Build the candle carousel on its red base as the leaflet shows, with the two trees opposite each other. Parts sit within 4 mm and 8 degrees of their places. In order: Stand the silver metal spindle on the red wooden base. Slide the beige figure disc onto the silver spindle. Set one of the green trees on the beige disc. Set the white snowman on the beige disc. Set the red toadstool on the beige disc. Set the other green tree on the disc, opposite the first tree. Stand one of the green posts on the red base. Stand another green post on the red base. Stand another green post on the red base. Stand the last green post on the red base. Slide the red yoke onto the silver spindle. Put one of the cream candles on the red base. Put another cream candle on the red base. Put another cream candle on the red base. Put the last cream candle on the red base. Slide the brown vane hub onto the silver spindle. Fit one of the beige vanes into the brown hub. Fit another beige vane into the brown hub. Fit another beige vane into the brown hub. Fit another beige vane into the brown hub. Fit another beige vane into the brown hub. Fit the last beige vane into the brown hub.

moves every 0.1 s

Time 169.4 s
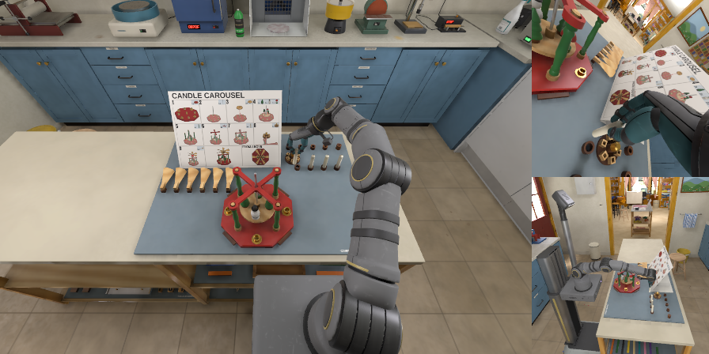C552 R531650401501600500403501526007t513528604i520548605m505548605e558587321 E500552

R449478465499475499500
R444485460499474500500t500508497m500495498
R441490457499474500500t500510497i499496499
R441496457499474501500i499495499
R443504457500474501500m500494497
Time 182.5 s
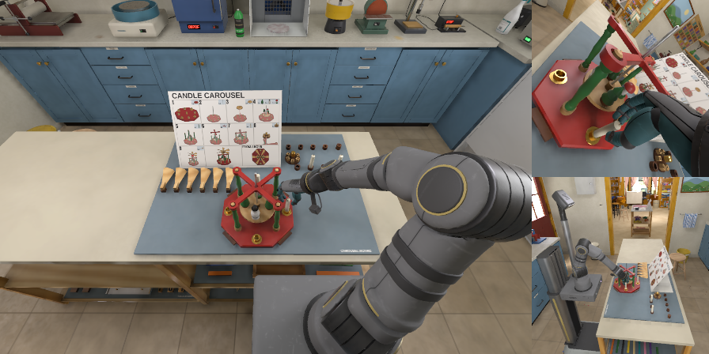C552 R521654350500600502413499550022t513522605i520556605m505557606e558552285 E500552

R504464507
R512468521
R521473537t500499500i500501500m500501499
R529481552
R534489561i500501500
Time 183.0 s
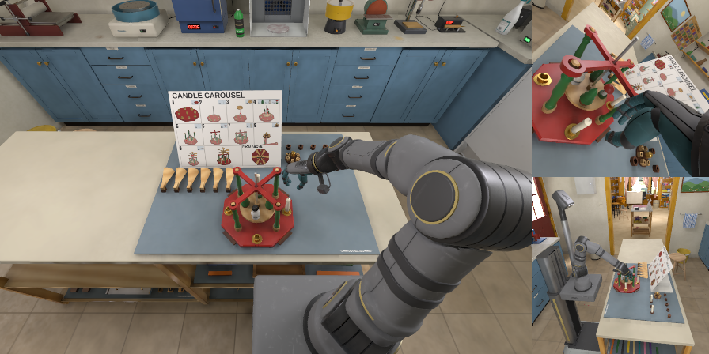C552 R526642359499600502413499550023t513521605i520557605m505557605e556551284 E500552

R536497566
R536503568
R536507568
R535510568
R534515567500500500500
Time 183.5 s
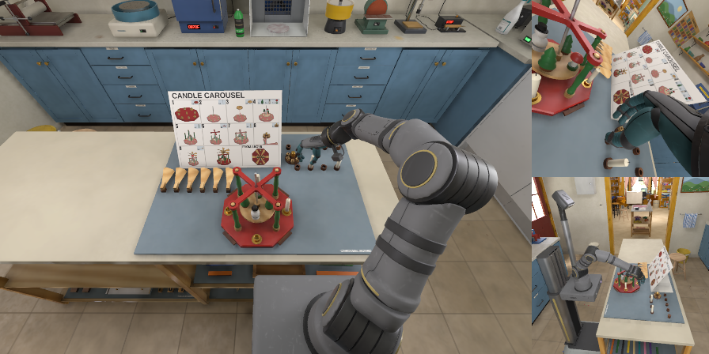C552 R538642382499600501413499550024t513521605i520558605m505558605e565564302 E500552

R532521563499500499500
R526527550
R518529536499501499500
R510522520
hold
